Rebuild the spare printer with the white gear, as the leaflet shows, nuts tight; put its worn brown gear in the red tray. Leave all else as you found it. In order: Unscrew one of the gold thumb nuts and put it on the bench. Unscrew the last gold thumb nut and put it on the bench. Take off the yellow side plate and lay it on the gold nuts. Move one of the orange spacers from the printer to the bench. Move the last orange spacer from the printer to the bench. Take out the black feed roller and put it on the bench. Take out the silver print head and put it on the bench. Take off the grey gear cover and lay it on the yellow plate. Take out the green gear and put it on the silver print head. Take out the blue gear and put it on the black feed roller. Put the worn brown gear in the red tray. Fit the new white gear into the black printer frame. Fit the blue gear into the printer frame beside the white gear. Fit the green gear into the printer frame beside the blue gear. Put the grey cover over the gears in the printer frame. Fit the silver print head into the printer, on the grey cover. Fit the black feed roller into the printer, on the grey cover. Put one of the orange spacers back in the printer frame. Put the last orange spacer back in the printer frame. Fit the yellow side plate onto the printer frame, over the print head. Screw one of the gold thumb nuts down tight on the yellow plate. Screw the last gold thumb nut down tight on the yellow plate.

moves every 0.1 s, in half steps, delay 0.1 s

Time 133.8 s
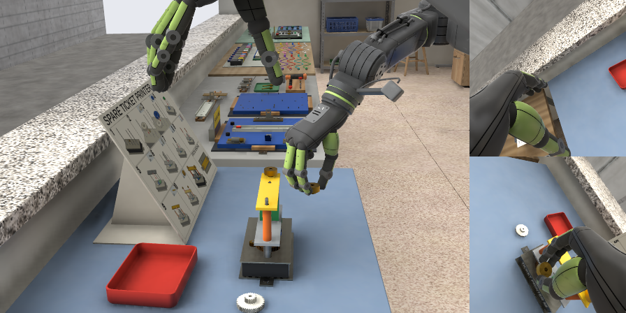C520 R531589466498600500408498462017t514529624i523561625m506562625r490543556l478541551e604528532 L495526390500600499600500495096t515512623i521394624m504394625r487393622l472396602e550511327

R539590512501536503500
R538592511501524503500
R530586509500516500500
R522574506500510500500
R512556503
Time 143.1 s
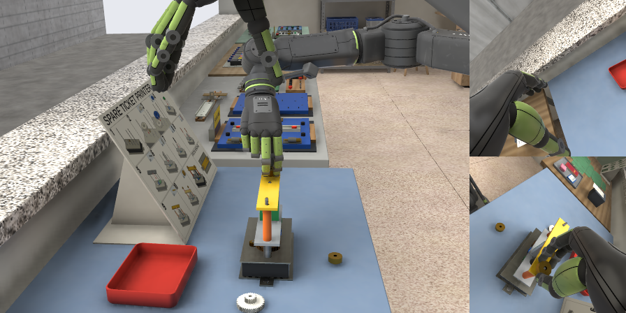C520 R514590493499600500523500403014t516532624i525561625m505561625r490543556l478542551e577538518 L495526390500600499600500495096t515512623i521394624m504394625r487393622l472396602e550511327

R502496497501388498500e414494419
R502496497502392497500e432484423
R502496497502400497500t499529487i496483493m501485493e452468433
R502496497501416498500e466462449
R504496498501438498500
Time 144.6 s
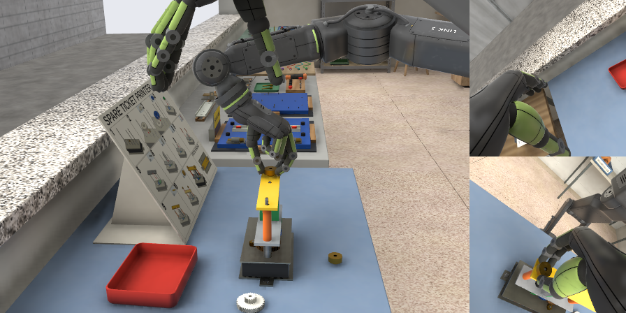C520 R514590493500600500599500486018t513529624i525562626m506563625r490543556l478542551e561530500 L495526390500600499600500495096t515512623i521394624m504394625r487393622l472396602e550511327

R502498497502560501500t501493499i500507499m500507499r500499502l500499501
R504498498502586501500i499507500m500507500r500498504l500498504e522506532
R503498499500602500500t501496500i499505500m500504500r500499503l501498506
R503496499499608502500t501499500i499502500r500499506l501499503e553498563
R504496500499608502500t501501501m500499500l500500502
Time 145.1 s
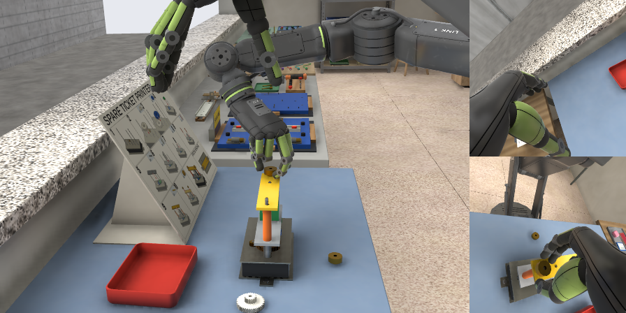C520 R514590493500600500564500423033t514523624i524570625m506571625r490541559l478540555e566532507 L495526390500600500600500495096t515512623i521394624m504394625r487393622l472396602e550511327

R503496499500608500500r500500504l500500502
R502496497500608500500r500500502e586490562
R502496497501608503500r500500502
R504496498501604503500l500500502
R504496498499594502500r500500502e572492532
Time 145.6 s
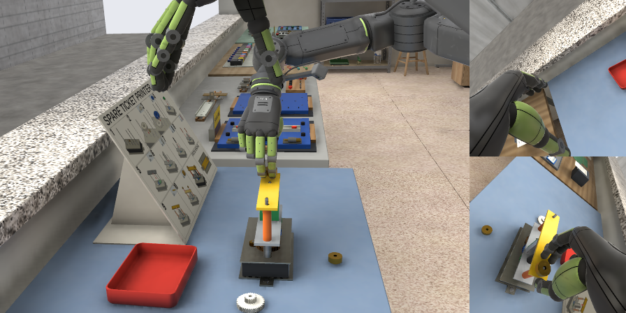C520 R514590493501600501459501409031t515524625i524570625m506570625r490541565l478540558e593529528 L495526390500600499600500495096t515512623i521394624m504394625r487393622l472396602e550511327

R503498499499586502500r500499501
R502498497502578501500l501499501
R502496497500570500500
R502496497500566500500
R502498497500566500500e511506505
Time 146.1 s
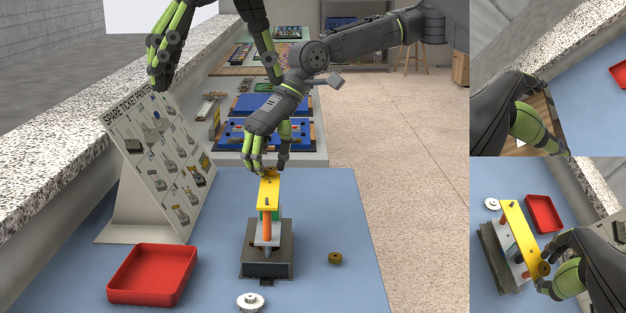C520 R514590494501600501409501459031t515524625i524570625m506570625r490540566l479539560e604526531 L495526390500600499600500495096t515512623i521394624m504394625r487393622l472396602e550511327

R502498497500568500500e504518505
R503498499500570500500e488524500
R500496500502576501500e477518495
R500498500502588501500e460514489
R499496497502598501500
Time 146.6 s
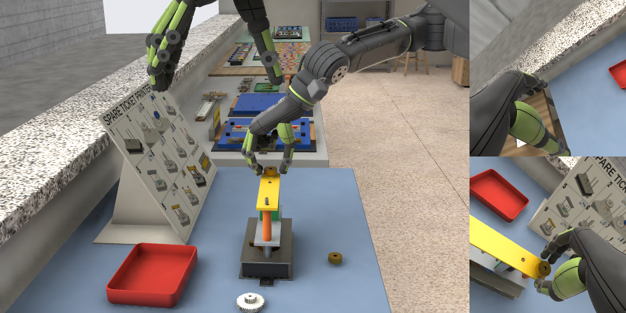C520 R514590494501600500402501520031t515524625i524570625m506570625r490540566l479539560e603531532 L495526391500600499600500495096t515512623i521394624m504394625r487393622l472396602e550511327

R499496497500604500500
R502498497500608500500e413482454
R504498498501610498500e411474443
R503496499503610499500
R503496499503610499500e420490435
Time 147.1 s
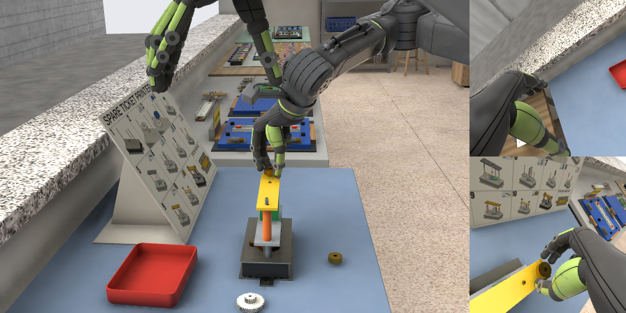C520 R514590494499600499473500596031t515524625i524570625m506570625r490540566l479539560e579528519 L495526390500600499600500495096t515512623i521394624m504394625r487393622l472396602e550511327

R504498498501608498500e430486434
R502498497501608498500e443482437
R502496497500608500500e449482438
R502496497500608500500e460492447
R503496499500598500500e466498456
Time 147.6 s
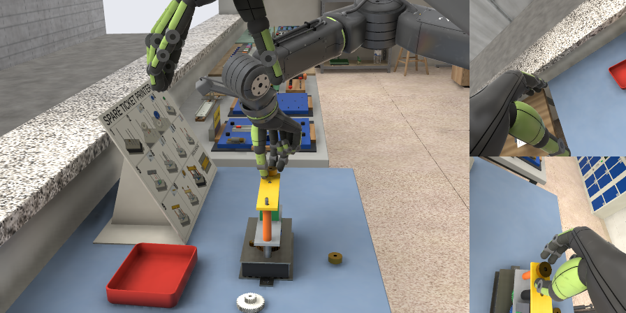C520 R514590493499600499561501579031t515524625i524570625m506570625r490540566l479539560e566524505 L495526390500600499600500495096t515512623i521394624m504394625r487393622l472396602e550511327

R503498499501572498500e477484458
R503496499500546500500e481464455
R502496497499522502500
R502494497
R503498499500500500500
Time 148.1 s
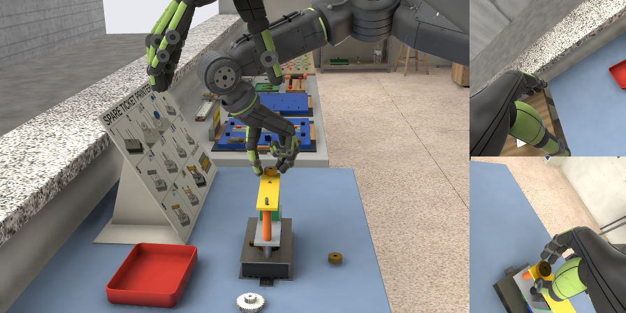C520 R514590493500600499592501540031t515524625i524570625m506570625r490540566l479539560e561519496 L495526390500600500600500495096t515512623i521394624m504394625r487393622l472396602e550511327

hold
Rt500506499i500496500m500496500
R504498498500496500500t500506499e496494491
R504498498500494500500t500505500i500496500m500496500e498494492
R504496498500494500500t500499500i500496500m500496500e498500496
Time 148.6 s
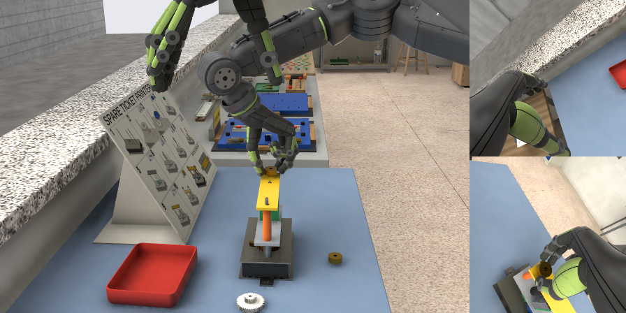C520 R514590493500600499591501542024t515528624i524567625m506566625r490540566l479539560e561518495 L495526390500600499600500495096t515512623i521394624m504394625r487393622l472396602e550511327

R504498498500494500500t500498500i500496500m500496500
R503498499500494500500i500496500m500496500
R503498499500492500500i500496500m500496500
R501498498500484500500i500495500m500501500
R501498498500472500500t500502500i499500500m500499500
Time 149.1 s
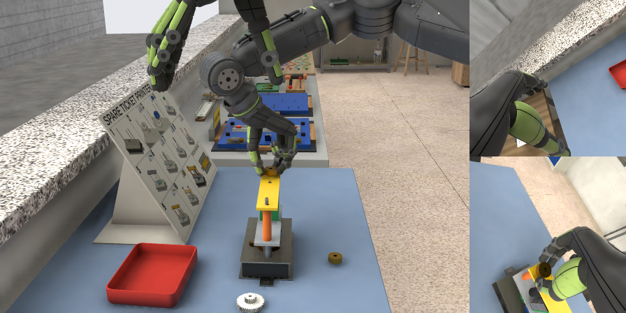C520 R514590493500600499587500550021t515526624i524562626m506562625r490540566l479539560e561517495 L495526390500600499600500495096t515512623i521394624m504394625r487393622l472396602e550511327

R501498498500448500500t501510498i499497498m500496498r500500499l500500499
R501498498500424500500t501517496i498493497m500492497r500500497l500500497
R503496499500406500500t501513497m500494498l501500497e531488538
R503496499500394500500t501512497m500494498r500500497e542504558
R503496499499390502500t500514496i499491498m500493497r500500497l501501497e552514569
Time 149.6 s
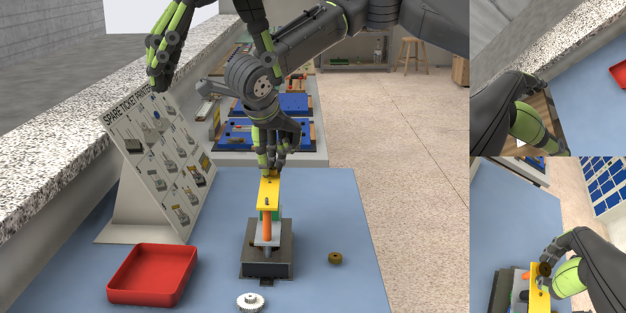C520 R514590493501600500529500596018t516529624i523562625m506561625r490540563l479539557e568514504 L495526390500600500600500495096t515512623i521394624m504394625r487393622l472396602e550511327

R501496498499388502500t500516495i499491497m500493497e560526574
R501496498500388500500t500517495i499490497m500492497r500500497e568540577
R501496498500388500500r500500497l500500498
R501496498499388502500l500500498
R502496497499390502500e588546559
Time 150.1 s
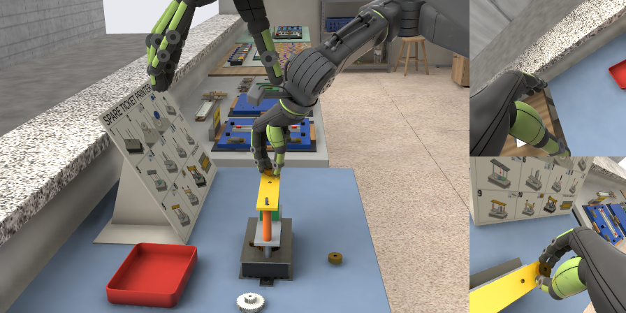C520 R514590494501600500438501579017t516529624i524562625m506561625r490540559l479540554e584521521 L495526391500600499600500495096t515512623i521394624m504394625r487393622l472396602e550511327

R501496498500398500500t499517494i498491497r500501498l500501498
R503496499500404500500
R503496499499412502500
R501496498499422502500m499492496r499501499l500501499
R501496498498428499500
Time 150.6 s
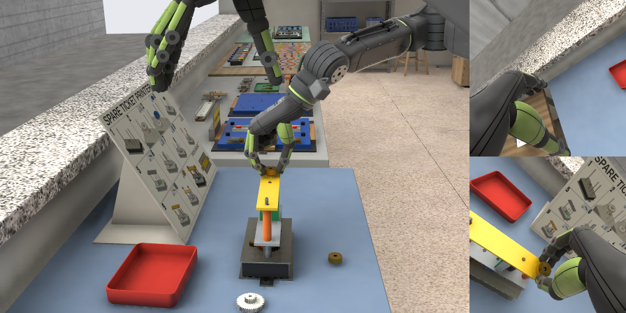C520 R514590493500600501400500492017t516529624i524562625m506561625r490541557l479541551e605531532 L495526390500600500600500495096t515512623i521394624m504394625r487393622l472396602e550511327

R503496499498428499500
R500496500497428501500t499516495r500502499
R500496500498428499500
R500496500500424500500e461522490
R500496500498416499500
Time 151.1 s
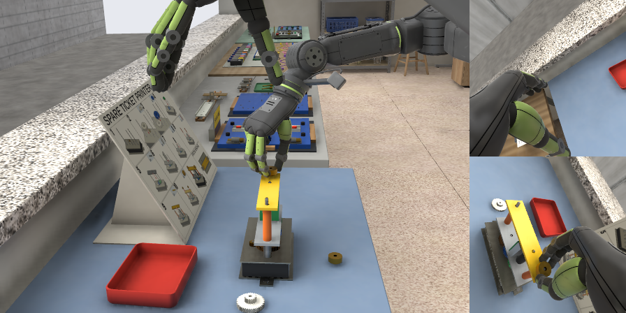C520 R514590493500600501424501435017t516530624i524562625m505561625r490543556l478542551e604533532 L495526390500600500600500495096t515512623i521394624m504394625r487393622l472396602e550511327

R502496501498408499500
R501496498499398497500
R501496498499390497500
R501496498499388497500t498515495i498489496e395500434
R501496498499388497500
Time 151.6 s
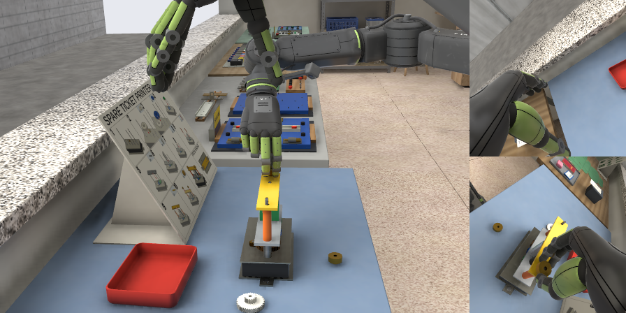C520 R514590493499600500518500402017t516531623i524563625m505561625r490543556l478542551e580537521 L495526390500600499600500495096t515512623i521394624m504394625r487393622l472396602e550511327

R501496498499386497500
R501496498501390498500e424496421
R502496497501396498500e441478428
R502496497501404498500e454460437
R501494498501422498500e468466452
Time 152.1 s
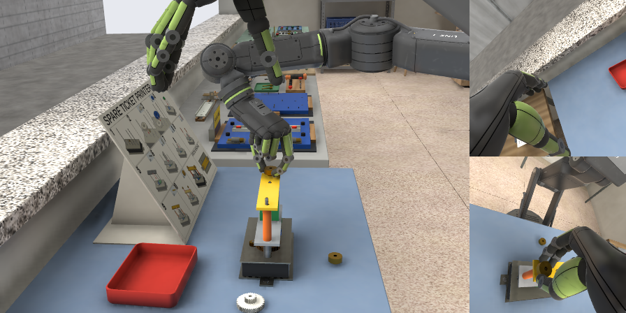C520 R514590493499600499593501463017t515530623i524562625m505561625r490543556l478542551e563533503 L495526390500600499600500495096t515512623i521394624m504394625r487393622l472396602e550511327

R503494499501444498500e481478470
R503496499501468498500
R502496497503488499500
hold
hold
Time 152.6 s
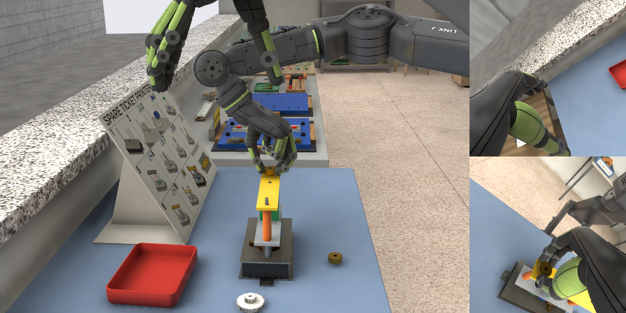C520 R514590493500600500599500490017t515530623i524562625m505561625r490543556l478542551e561530500 L495526390500600499600500495096t515512623i521394624m504394625r487393622l472396602e550511327

R501496498500504500500t499514496i499492498
R501496498500510500500t500506498i499496499m500496498
R502496497500528500500t500499500i500501500m500501500
R502496497500550500500t500497500i500502500m500502500
R501496498502576501500t500496500i500504500m500504500e517506522
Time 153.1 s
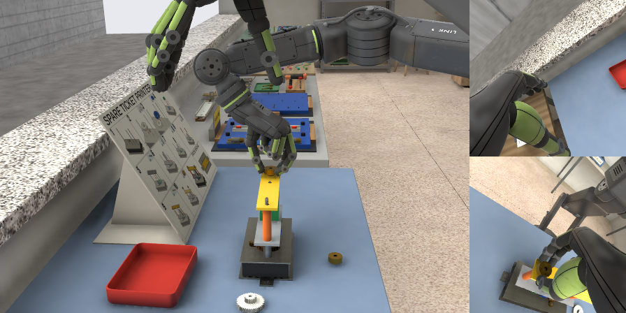C520 R514590493500600500595500469021t514528624i524564625m505563625r490543556l478542551e561531501 L495526390500600499600500495096t515512623i521394624m504394625r487393622l472396602e550511327

R503498499502598501500t501496500i500504500m500504500
R504496498499606502500t500498500e550500561
R503496499499608502500m500503500r500499501l500499501
R503496499500610500500t500499501i500502500r500499502
R504498498500608500500m501502500r500499505l500499504
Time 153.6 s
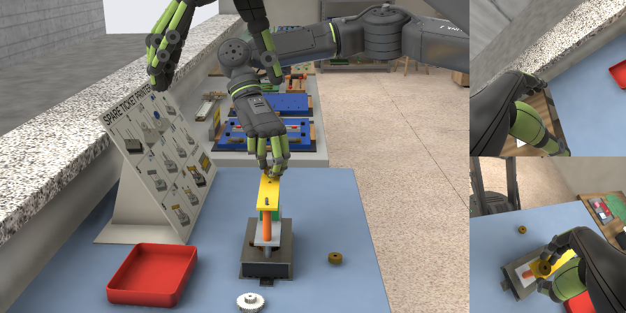C520 R514590493500600501526500403028t514525624i524568625m505568625r490542557l478541551e577531518 L495526391500600499600500495096t515512623i521394624m504394625r487393622l472396602e550511327

R504496498501608503500r500499504l500499504
R504496498501608503500t501500500r500499507l501499506
R502496497499598502500e580494537
R502496497499588502500r500499505l501499504
R502498497500580500500r500500502l500500502
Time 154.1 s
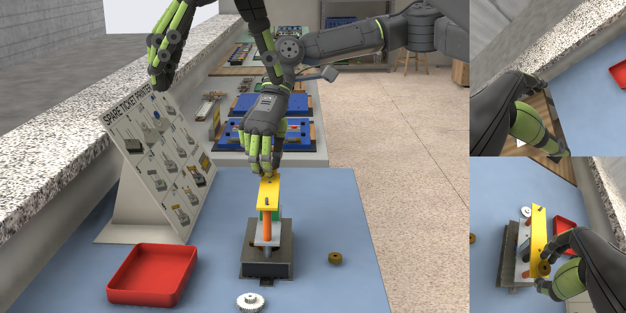C520 R514589494500600500443501418030t515524624i524569625m506569625r490541564l479540558e596531529 L495526391500600499600500495096t515512623i521394624m504394625r487393622l472396602e550511327

R502498497500574500500l500500501
R502498497502570501500
R504498498500568500500
R504496498500568500500e505512503
R501496498502572501500e494520501
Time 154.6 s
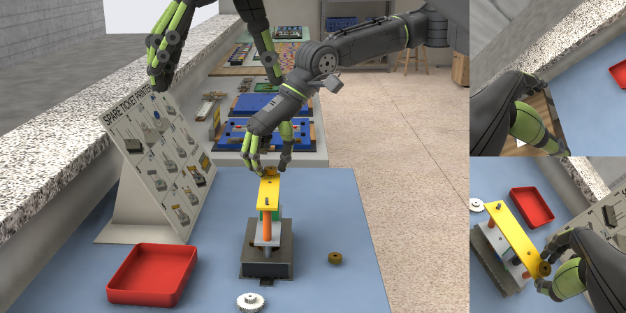C520 R514590493501600500404501473030t515524624i524569625m506569625r490540566l479539559e605529532 L495526390500600499600500495096t515512623i521394624m504394625r487393622l472396602e550511327

R500498500502576501500
R499496497501584503500
R501496498500592500500
R501498498500600500500
R501498498500606500500
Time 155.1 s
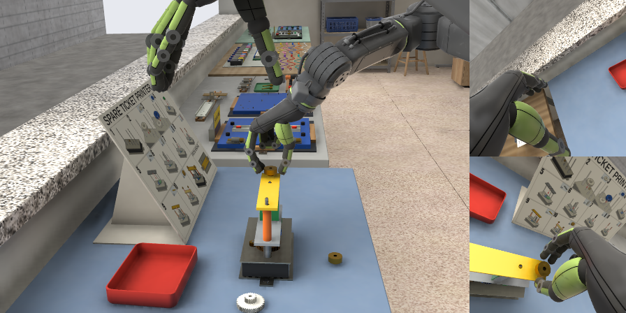C520 R514590494500600500418500558030t515524624i524569625m506569625r490540566l479539559e594529528 L495526390500600499600500495096t515512623i521394624m504394625r487393622l472396602e550511327

R501498498502610501500e410480447
R501498498501610498500
R502498497501610498500e418492435
R505500496501608498500e428492435
R504498498501608498500e440488437
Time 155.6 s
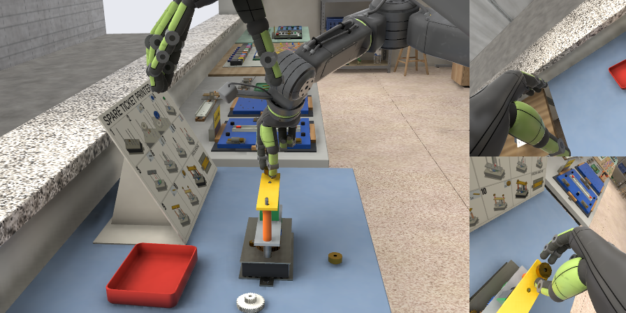C520 R514590493499600500497500600030t515524624i524569625m506569625r490540566l479539559e576526516 L495526390500600499600500495096t515512623i521394624m504394625r487393622l472396602e550511327

R504496498500610500500e446488439
R504496498500608500500e455492444
R501496498500604500500e464500452
R501498498500580500500e474498463
R504498498500552500500e480472460
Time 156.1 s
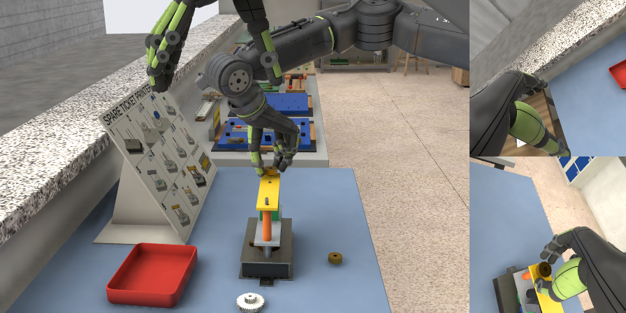C520 R514590493500600500585500552030t515524624i524569625m506569625r490540566l479539559e562523500 L495526390500600499600500495096t515512623i521394624m504394625r487393622l472396602e550511327

R503496499500528500500e487468464
hold
hold
hold
R503498499500498500500t500502500i499498500m500498500
R503498499502496501500t500504500i499495500m500495500
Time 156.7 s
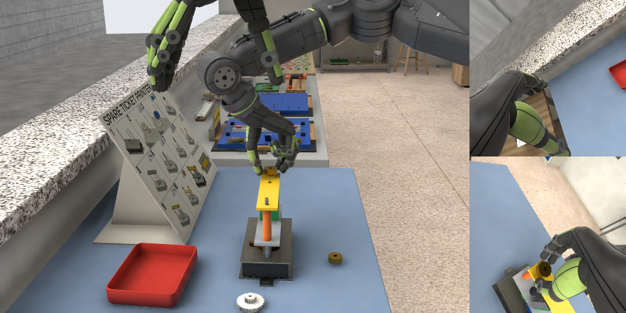C520 R514590493500600499591500541030t515524624i524569625m506569625r490540566l479539559e561519495 L495526390500600500600500495096t515512623i521394624m504394625r487393622l472396602e550511327

R504498498502494501500t500504500
R504498498500494500500t500504500i500495500m500495500
R503496499500494500500t500499500i500495500m500495500
R503496499500492500500i500495500m500495500
R503498499500484500500t500501500i500499500m500499500
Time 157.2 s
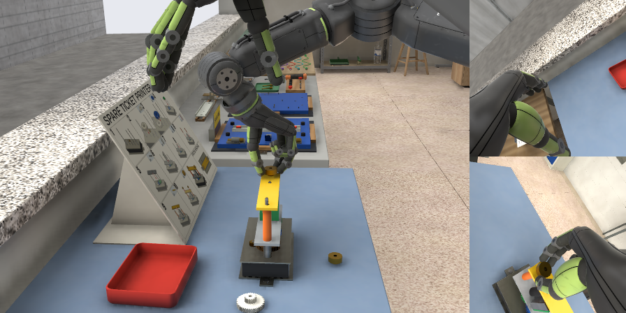C520 R514590493500600500589500546021t515527624i524563626m506563625r490540566l479539559e561518496 L495526390500600500600500495096t515512623i521394624m504394625r487393622l472396602e550511327

R501498498499472502500t500510498i500497498m500497498r500500499
R501498498500450500500t501517496i499494498m500495497r500500497l500500497e509480501
R501498498500428500500t501521494i498490497m499491496l501500497
R503496499500408500500t501519494r500500497e527486533
R503496499500394500500t501519494i498489496m500491496r500500497l501501498e540504557
